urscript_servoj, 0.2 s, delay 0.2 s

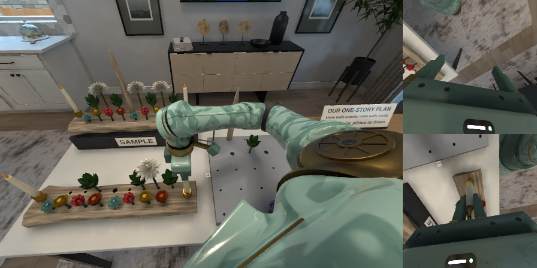R joints 56 49 -60 133 122 -135 75, 331 -196 180, 0 0 -100, -77 64 0, 16. L joints 137 90 -117 122 144 -128 79, 326 424 309, 0 0 -100, 0 100 0, 110. Torso joints 397. Base. Head -43 44. Camera 107 -55 605, 52 -49 -70, -68 -73 0
servoj([0.9830, 0.8518, -1.0400, 2.3255, 2.1350, -2.3501, 1.3163]) # right
rq_move(218) # right
servoj([2.3851, 1.5723, -2.0505, 2.1372, 2.5150, -2.2407, 1.3840]) # left
rq_move(0) # left
set_torso([0.397])
set_base([0.000, 0.000, 0.0000])
set_head([-0.7533, 0.7731])

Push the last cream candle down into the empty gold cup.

servoj([0.8837, 0.8330, -1.0039, 2.3054, 2.0498, -2.3532, 1.2742]) # right
rq_move(227) # right
servoj([2.3845, 1.5721, -2.0511, 2.1379, 2.5134, -2.2392, 1.3836]) # left
set_base([0.000, 0.000, -0.0001])
set_head([-0.7520, 0.7733])
